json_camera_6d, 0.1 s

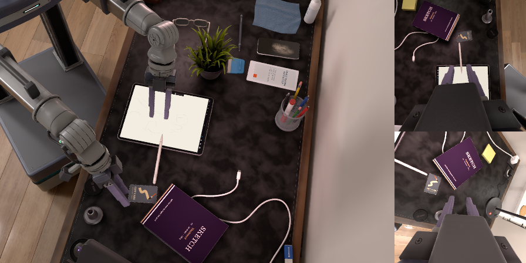R -188 167 1107, 32 65 69, 18 67 -72, 30. L -108 -51 1211, -10 79 61, -99 -13 2, 30. Camera 1274, 4 -42 -91
{"right": {"position": [-0.188, 0.167, 1.107], "rotation": [0.932, -0.352, -0.092, 0.181, 0.669, -0.721], "gripper": 0.030}, "left": {"position": [-0.108, -0.051, 1.211], "rotation": [-0.092, 0.600, -0.795, -0.991, -0.132, 0.015], "gripper": 0.030}}

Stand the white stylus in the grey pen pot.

{"right": {"position": [-0.190, 0.178, 1.132], "rotation": [0.931, -0.352, -0.093, 0.181, 0.669, -0.721], "gripper": 0.030}, "left": {"position": [-0.108, -0.039, 1.236], "rotation": [-0.092, 0.599, -0.796, -0.991, -0.132, 0.015], "gripper": 0.030}}
